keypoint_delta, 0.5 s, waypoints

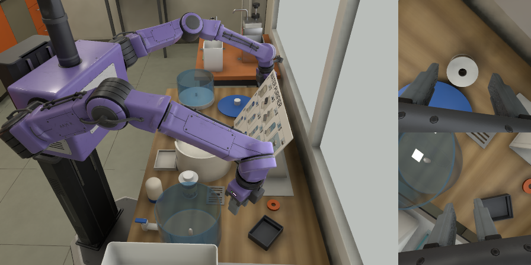R 73 688 518, -15 98 13, 72 3 69, 30. L 282 778 1226, 14 99 7, 44 0 -90, 78. Base. Camera 850, -3 63 77, 100 5 0

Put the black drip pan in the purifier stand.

R514522523557505453504504482 L500500500
